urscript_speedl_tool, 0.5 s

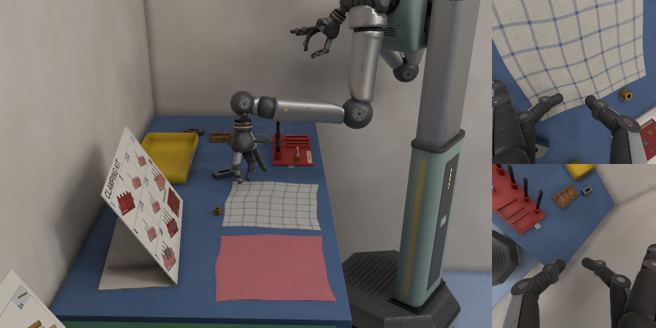R 243 542 2139, -59 80 7, -62 -51 60, 24, tips 0 -22 145, 23 103 129, 0 20 147, -23 100 131. L -19 799 1569, 1 97 -26, -46 -23 -86, 33, tips 0 26 145, 23 -100 131, 0 -25 147, -23 -102 129. Base. Camera 1699, -1 43 90, 100 2 0

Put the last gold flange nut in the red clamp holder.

speedl(in_tool([0.000, 0.000, 0.000, 0.00, 0.00, 0.00]), a=5) # right
rq_move(205) # right
set_thumb([0.000, 0.000, 0.000]) # right
set_index([0.000, 0.000, 0.000]) # right
set_middle([0.000, 0.000, 0.000]) # right
set_ring([0.000, 0.000, 0.000]) # right
speedl(in_tool([-0.024, 0.221, 0.039, 0.28, -0.11, 0.17]), a=5) # left
rq_move(187) # left
set_thumb([0.000, 0.000, 0.000]) # left
set_index([0.000, 0.000, 0.000]) # left
set_middle([0.000, 0.000, 0.000]) # left
set_ring([0.000, 0.000, 0.000]) # left
set_base([0.000, 0.000, 0.000])
